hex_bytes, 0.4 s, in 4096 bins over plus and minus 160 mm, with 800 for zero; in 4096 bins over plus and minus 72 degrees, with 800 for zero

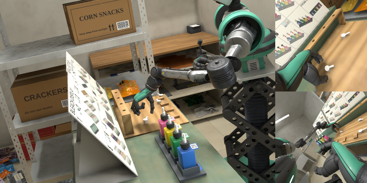R 286 524 1657, 45 1 -89, -89 1 -45, 51, tips 15 14 124, 24 80 126, 6 80 125, -10 40 66, -21 39 60. L -76 638 1443, 1 100 0, 98 -1 -20, 50, tips 15 -14 124, 24 -79 126, 6 -79 125, -10 -40 66, -21 -40 59. Base. Camera 707, -6 34 94, 99 17 0

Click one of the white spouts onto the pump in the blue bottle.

80080080080080080078280080080080080080080080080080080080080080080082C7DB83C8048017CA79F800800800800800800800800800800800800800800800800800800
